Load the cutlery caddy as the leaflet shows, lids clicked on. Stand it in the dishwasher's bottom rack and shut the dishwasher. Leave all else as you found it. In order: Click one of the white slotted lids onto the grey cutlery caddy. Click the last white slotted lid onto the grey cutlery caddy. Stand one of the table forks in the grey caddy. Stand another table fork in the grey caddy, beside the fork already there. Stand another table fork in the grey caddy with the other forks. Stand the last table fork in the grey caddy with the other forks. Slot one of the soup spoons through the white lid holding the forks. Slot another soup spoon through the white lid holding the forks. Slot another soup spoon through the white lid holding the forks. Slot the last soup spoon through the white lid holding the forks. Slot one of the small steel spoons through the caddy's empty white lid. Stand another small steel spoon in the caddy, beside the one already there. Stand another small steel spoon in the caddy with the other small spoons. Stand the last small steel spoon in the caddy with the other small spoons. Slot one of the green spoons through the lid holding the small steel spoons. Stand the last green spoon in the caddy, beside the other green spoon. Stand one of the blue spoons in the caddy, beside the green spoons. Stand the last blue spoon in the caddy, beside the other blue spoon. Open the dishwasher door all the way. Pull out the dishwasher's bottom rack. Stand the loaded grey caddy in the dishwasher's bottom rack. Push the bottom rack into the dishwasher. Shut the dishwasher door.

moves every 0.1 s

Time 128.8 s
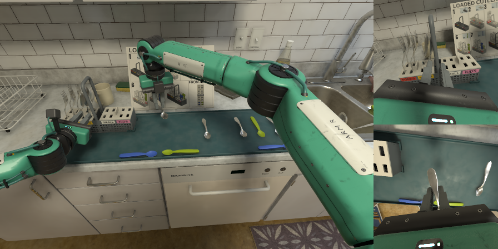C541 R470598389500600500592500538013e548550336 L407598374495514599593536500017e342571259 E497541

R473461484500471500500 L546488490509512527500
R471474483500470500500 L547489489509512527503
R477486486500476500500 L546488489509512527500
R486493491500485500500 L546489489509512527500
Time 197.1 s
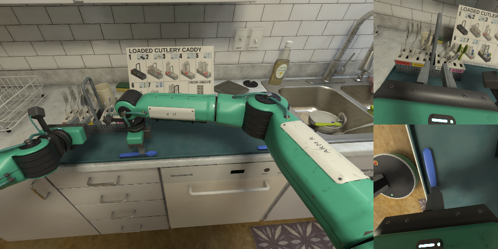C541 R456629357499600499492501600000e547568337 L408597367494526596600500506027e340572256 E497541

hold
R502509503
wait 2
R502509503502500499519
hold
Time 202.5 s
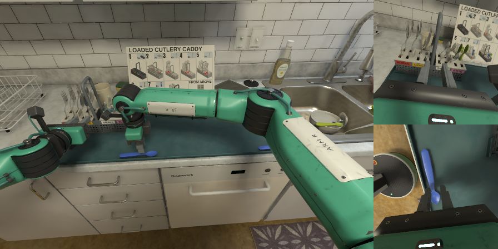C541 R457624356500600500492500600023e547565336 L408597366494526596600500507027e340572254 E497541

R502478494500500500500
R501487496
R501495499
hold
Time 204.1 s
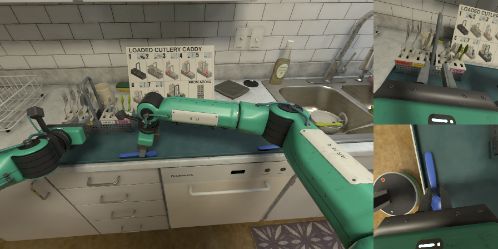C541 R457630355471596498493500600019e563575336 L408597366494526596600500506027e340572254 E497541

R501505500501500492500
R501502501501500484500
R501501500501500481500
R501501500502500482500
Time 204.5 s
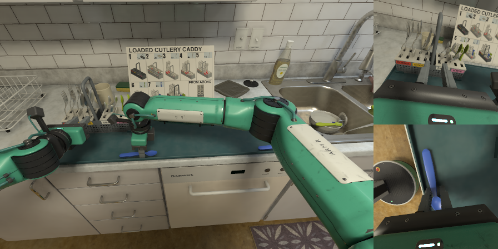C541 R457631356493600499492500600019e553571336 L408597366494526596600500507027e340572254 E497541

R502501500502500488500
hold
hold
R502499499500500500496
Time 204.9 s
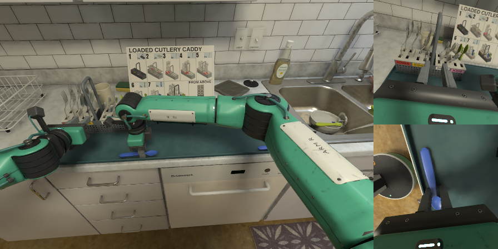C541 R457632356500600500492500600019e547569336 L408597366494526596600500507027e340572254 E497541

hold
hold
R501499499500500500497
hold
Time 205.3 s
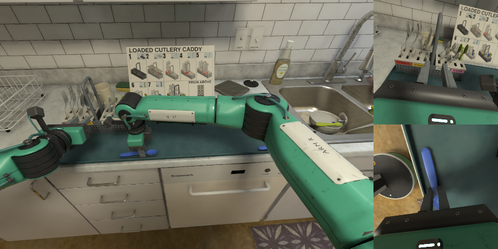C541 R457632356500600500492500600012e547568336 L408597366494526596600500507027e340572254 E497541

R501499499500500500497
hold
R501499499500500500494
R501499499500500500494
R501499499500500500495
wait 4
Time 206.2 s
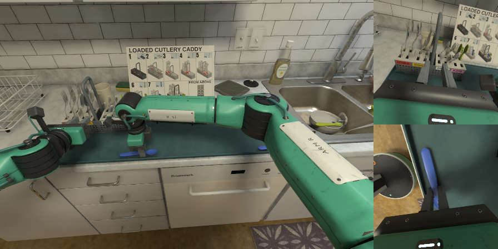C541 R457632356501600500492500600010e547568336 L408597366494526596600500507027e340572254 E497541

R501491499 L507497499502502505500
R501481499 L515495498504504511500
R503467503500504501500 L525494498506507518500e505503516
R504455507500510501500 L531492497508509524500
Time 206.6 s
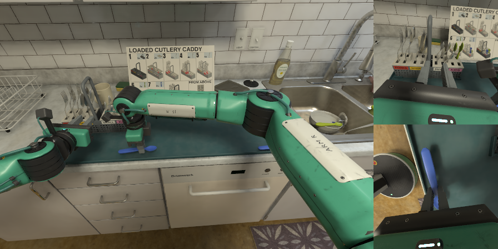C541 R457624357500600500495500600010e548565336 L413596366496520598599515501027e342573258 E497541

R506444513500517500500 L535491497510510526500
R508437518500522500500 L535492497510511526500
R509439522500526500500 L534493496509511526500
R510448524500528500500 L535492496509510526500
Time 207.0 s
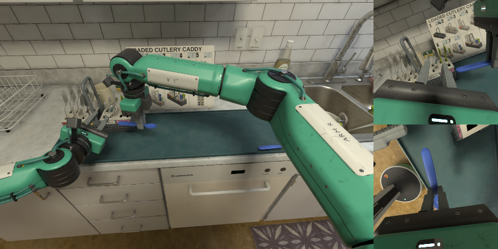C541 R460600365500600500525500597010e548551336 L428593365506507600585552491027e344575265 E497541

R511463526500531500500 L535492496509510526500
R511477527500532500500 L535493496509511526500
R509487521501525499500 L536493496509511526500
R506493513501516500500 L535494496509510526500
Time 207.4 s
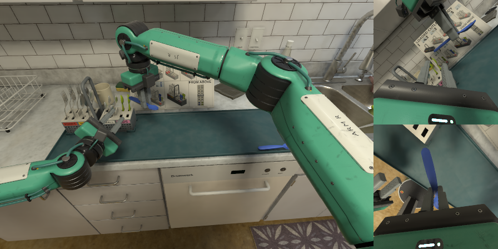C541 R463588375500600499563500577010e546545335 L442590364520500598557582488027e347576272 E497541

R503497506501508500500 L536493496509511527500e509490520
L536494496509511526500
L534494497509510524500
L532496500508509522500
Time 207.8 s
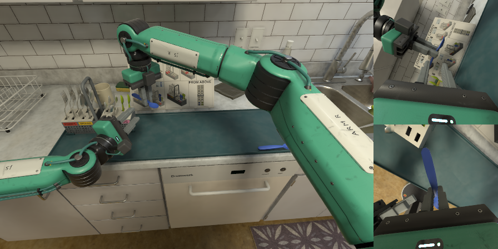C541 R464588377501600500569500573010e546545334 L457588363536498593520598494027e351572281 E497541

L528496506506507518500
L524497513504505512497e515483524
L520498519502503506500e519477527
L517499523500501503500e518480525
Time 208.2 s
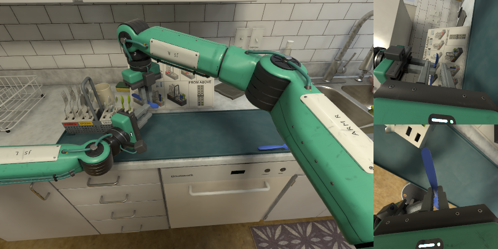C541 R464588377501600500569500573010e546545334 L467587369543499590501600500024e358565291 E497541

L512500520e517486520
L508499514500500500500e512486515
R501498498 L504498507
L502498501
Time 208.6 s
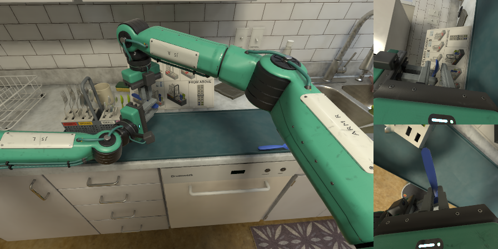C541 R464588377501600500569500573010e546545334 L470587375544500590500600500024e363559297 E497541

hold
hold
L502499499500500500476
hold
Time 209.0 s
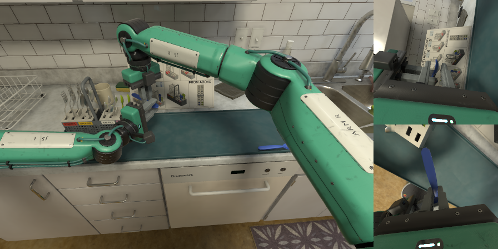C541 R464588377501600500569500573010e546545334 L471587375544500590500600500020e363560297 E497541

L501499499
hold
R501499499500500500522
hold
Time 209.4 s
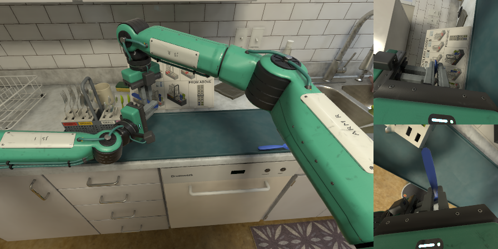C541 R464588377500600500569500573012e546545334 L471587376544500590500600500007e363560297 E497541

hold
hold
R502498498
R502491498
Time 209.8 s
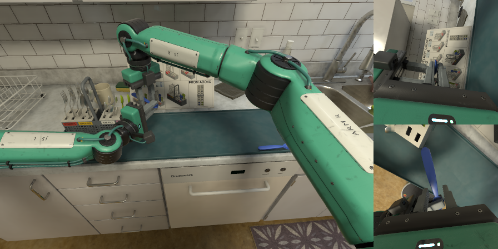C541 R464587377501600500569500573032e546545334 L471587376544500590500600500007e363560297 E497541

R504484499 L501499498
R516483499500497500500 L497499491498498495500
R533488499500494500497 L493498485496495489500
R550497500500491501500 L489496483494492482500
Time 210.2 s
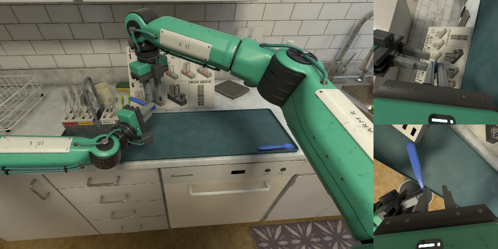C541 R473582377501600501564499577029e553542335 L468587372539499592512599496007e362561296 E497541

R561506500499489500500 L486494486492490476500
R564511500499488500500 L483491494492489474500
R563512500500488500496 L481489502492489474500
R563512500500488500500 L481489505491489473500
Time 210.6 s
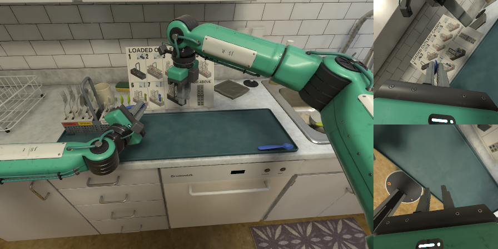C541 R500587378500600501550499587025e577545334 L460583370523499597549586489007e359568293 E497541

R564513498499488500500 L481490505491488473500e502506501
R563514496499489500500 L482490505492488474500e502504502
R563516496500489499500 L482490505492489474500
R562517494500489499500 L481490506491489474500
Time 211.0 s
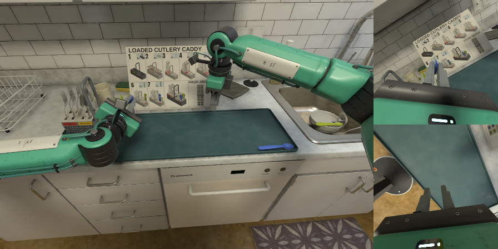C541 R526593377500600501534499594025e601550328 L452579373508506600580559491007e359570292 E497541

R560519492499489500497e546511477 L481491508491489474500
R560521491499489500497e546510473 L480493516491489474500
R559521490500489500500 L479496525492489475500
R559523488500489499500 L477499536492489475500
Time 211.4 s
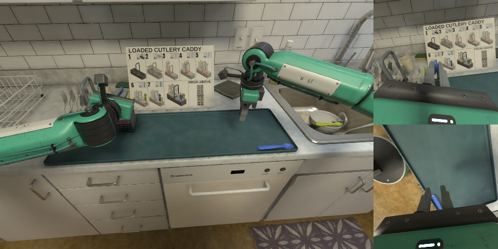C541 R549601374500600500520500598022e621555316 L444577380497516599596528499007e359571292 E497541

R558524487500489500500 L477501542493491478500
R558524487499489500500 L484506536495494486500
R558524487500489500500 L492510526498497494500
R554522487500490500500 L498511512
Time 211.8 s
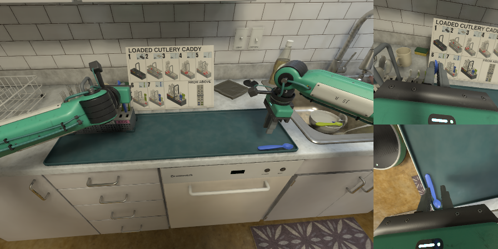C541 R576613368500600500502500600022e638561300 L437581396491525596600505508007e361573295 E497541

R549520487500491499500 L499510503500500500500
R537515490500493499500 L499506499
R522509494500496500500
R510504497
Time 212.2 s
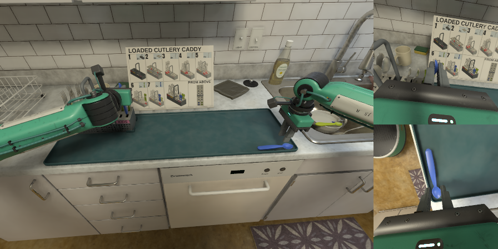C541 R590619365500600500493500600022e645563290 L436583396491525596600505508007e362575295 E497541

L500500499
hold
hold
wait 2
R498499499 L498499499
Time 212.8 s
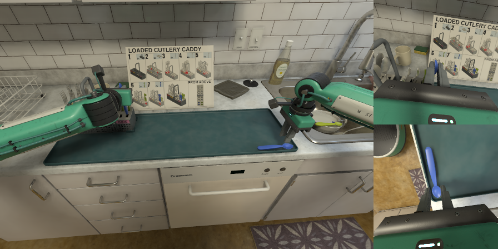C541 R591619365500600500493500600022e646563289 L437583396491525596600505507007e362575295 E497541

R497498500
L498499499
R499499499
hold
hold
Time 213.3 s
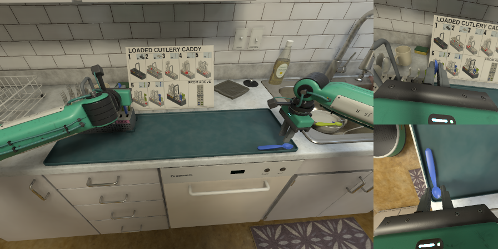C541 R590619365500600500493500600022e645563290 L436583396491525596600505507007e362575295 E497541

hold
L499500498
L499501498
L500502499500500501500
L500505499
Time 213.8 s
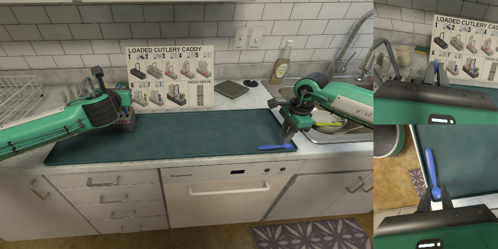C541 R590619365500600500493500600022e645563290 L436584396491525596600506507007e362575295 E497541

L500508499
L499507499
L499504499
hold
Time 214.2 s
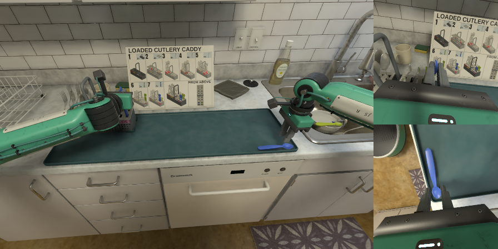C541 R590619365500600500493500600022e645563290 L436587396491525596600506507007e362577295 E497541

L500500498
hold
hold
R499500499500500502496 L499504499
R499503499500500506500e502499497 L499509499
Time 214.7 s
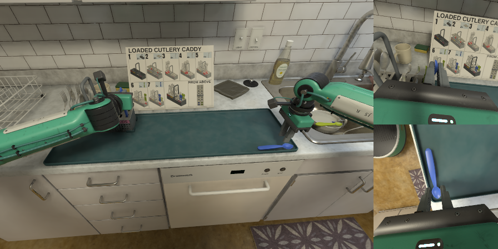C541 R590620365499600500493500600018e645563289 L436588396491525596600506507007e362577294 E497541

R499507499499500510500 L500515499501500500500
R499509500499499513500 L500520499
R499511500499500515500 L501523499
R499512499499500514500 L501521499501500501500
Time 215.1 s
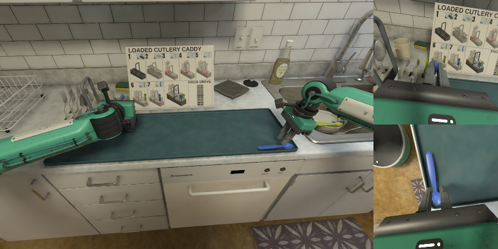C541 R590623365481598499493500600018e648565286 L436596396491525597600506507007e362581294 E497541

R498513499499500510500 L500517498
R499513499500500506500 L499511499
R499511499 L499506499
R499508499500500499500 L500501499500500500510
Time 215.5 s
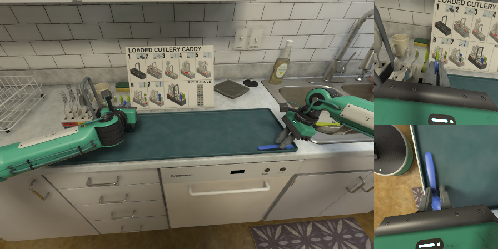C541 R589629365471596498493500600018e648567284 L437602396491524597599507508007e363584293 E497541

R499505500501500492500
R500503501502500484500
R500501501502500480500 L500499499
R500501500501500481500
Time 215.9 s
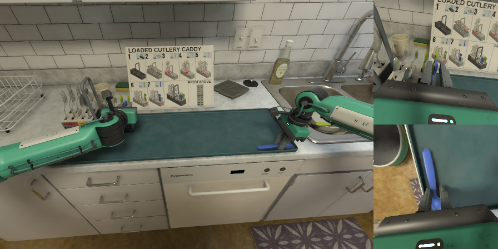C541 R589631366490599499493500600018e646567289 L437602396491524597599507508017e363584294 E497541

R500500500501500488500 L500499499
hold
hold
R499498499500500500497
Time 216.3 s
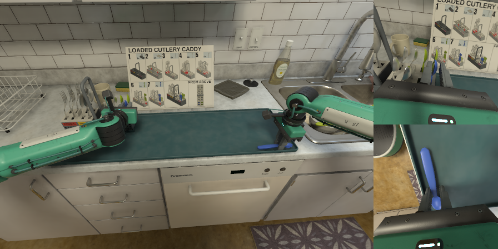C541 R590632366500600500493500600018e644566291 L437602396491524597599507508017e363584294 E497541

R499498499
hold
R500499499500500500497
hold
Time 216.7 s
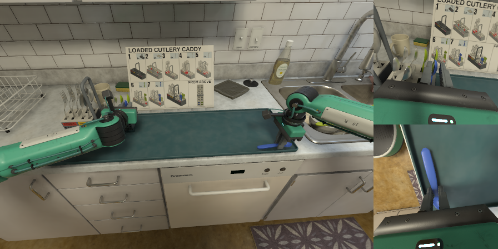C541 R590631366500600500493500600012e644566291 L437602396491524597599507508017e363584294 E497541

R500499499500500500497
R499499499
R499499499500500500497
hold
R499499499500500500495
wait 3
R500493499 L500498495e499497500
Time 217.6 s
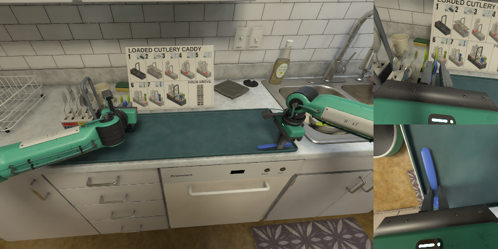C541 R589631366500600500493500600010e644566291 L437602396491524597599507508017e363584294 E497541

R498485499 L501496489e498496499
R491475499500501500500 L501492478
R481469500500503500500 L502489468500500501500
R464467502500507500500 L504487464502502504500
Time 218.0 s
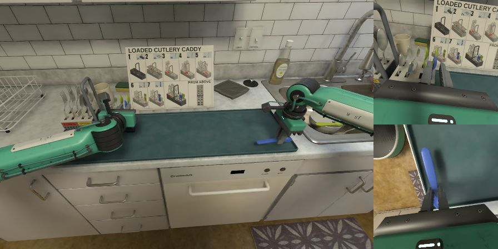C541 R586623366500600500495500600010e643564293 L438599388491524597599508507017e360583291 E497541

R450468503500510500500 L506487466503504508500
R442469504500511500500e472487536 L509490476505506515500
R441470504500511500500 L511492486507508521503
R441470505500511500500 L513493489508509523500
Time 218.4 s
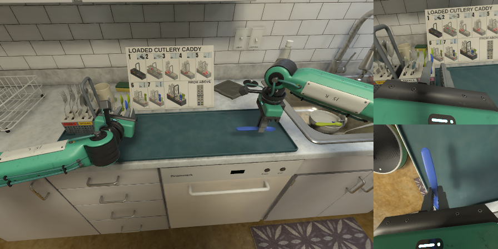C541 R563609368500600500510500599010e632559307 L442595378495516599596528500020e358581289 E497541

R441471504500511500500 L514493489508510523500
R441472504500511500500 L514493489507510523500
R439474504500511500500 L513493489507510524500
R439477505501511500500e452486529 L514493489508510523500e497486500
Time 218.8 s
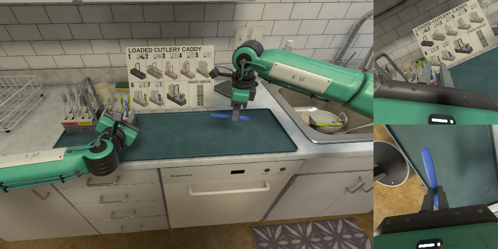C541 R537598371501600499527501596010e615554321 L448592373507505600580560492020e357577289 E497541

R439481504501512501500e450486526 L514494489508510523503e497488499
R438484504501512501500 L514494489508510523500e497490498
R438487504500512501500 L514494489508510523504e496487498
R436489505500512500500 L515494489508510523500e497486499
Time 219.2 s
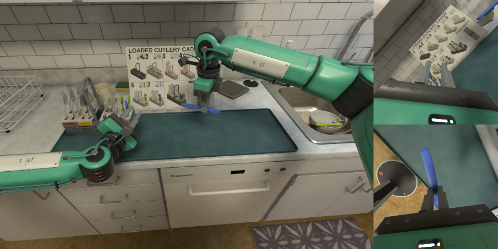C541 R511591373500600499544501590010e593549331 L454590369521498598553584490024e356572288 E497541

R436492505501512500500 L515494489507510524500e497487498
R436494505501512500500 L514495489507510523500e497485498
R437495504501512501500 L515495489507509522500e498485500
R438496504501512501500 L516496493507508520503
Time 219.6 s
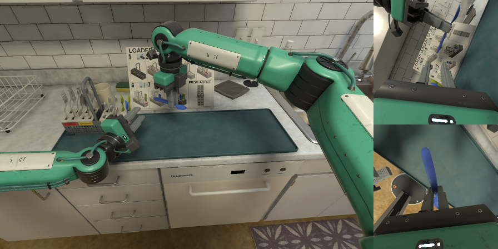C541 R483589375501600499559501581010e566546336 L460588365535498594520598495024e355566287 E497541

R444496504501511501500 L515497498505507517500
R458497503501508500500 L514497506504506512500
R475497502501505500500 L514498512502504508497
R490498501 L515498518
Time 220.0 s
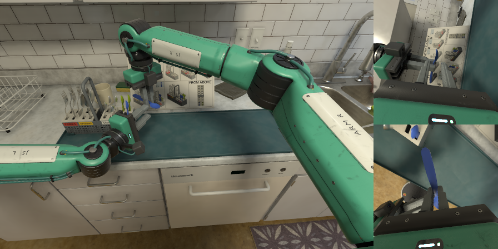C541 R464588377501600499569500573010e547544334 L466588367543500590501600500025e358562291 E497541

L515498521
L511499518500500500500
L507499512
hold
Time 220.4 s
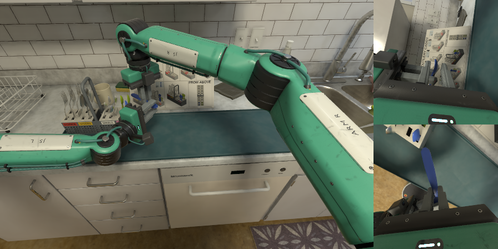C541 R463588377500600500569500572010e545544334 L470587375544500590500600500024e362561296 E497541

L501499500
L501499499
hold
hold
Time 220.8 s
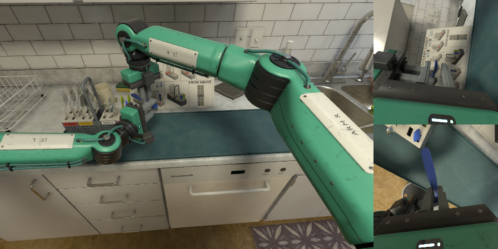C541 R463588377500600500569500572010e545544334 L470587376544500590500600500024e362561296 E497541

hold
R502499499 L502499499
R503499499 L503499499
R504499499
hold
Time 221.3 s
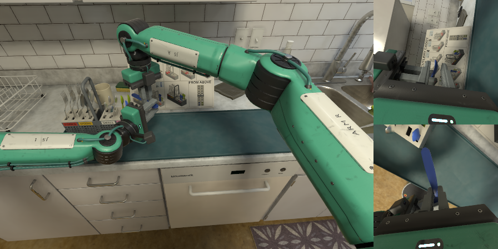C541 R464588377500600500569500572010e546544334 L471587376544500590500600500024e363562297 E497541

hold
hold
L501499499500500500476
hold
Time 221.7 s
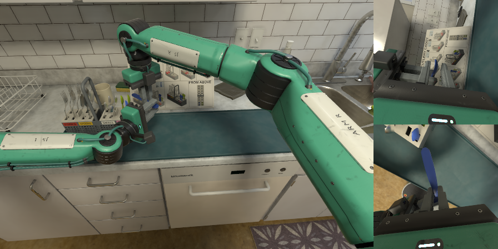C541 R464588377500600500569500572010e546544334 L471587376544500590500600500018e362562297 E497541

hold
hold
R501499499501500500522
hold
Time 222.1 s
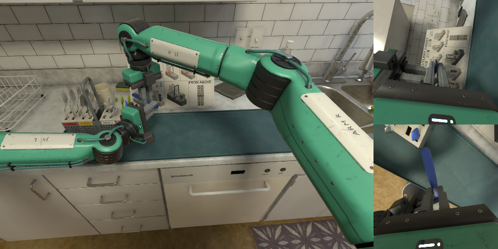C541 R464588377500600500569500572023e546544334 L471587376544500590500600500007e362562297 E497541

hold
hold
R501497499
R501492498
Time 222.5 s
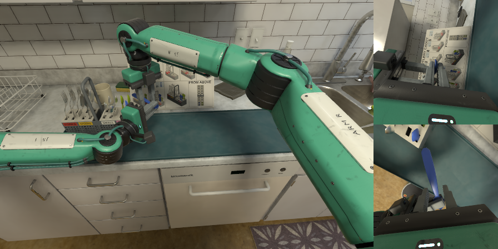C541 R464587377501600500569499572032e546544334 L471588376544500590500600500007e362562297 E497541

R503485498 L500499496500499499500
R509478499 L496498489499497494500
R519475500 L492497484496495488500
R531478501 L486495483494492481500
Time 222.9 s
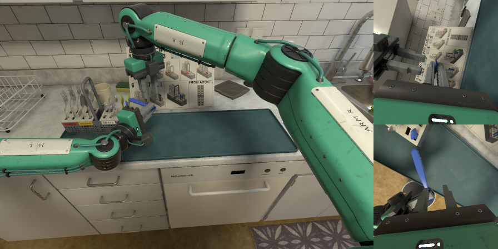C541 R468580377500600500569499572032e549540334 L469587372540499592509600497007e361564295 E497541

R539488498500499502510 L482493487492489476500
R541504490502495505500 L480491496492488474500e495512494
R540517481504491508500 L479489503492489474500e497508495
R537521477504491510500 L478489505492489474500e497507495
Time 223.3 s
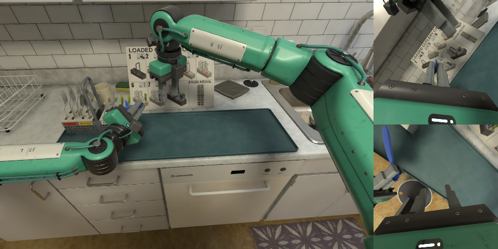C541 R485581373492600504562502578042e571542335 L458583370522499598550586490007e358569292 E497541

R534519476504493511500 L477489505491488473500e497506496
R532518476503494512500 L477489505492488473500e499504498
R532517476503496512500 L477490505492488474500e499504498
R531516477502498512500 L477491506491488475500
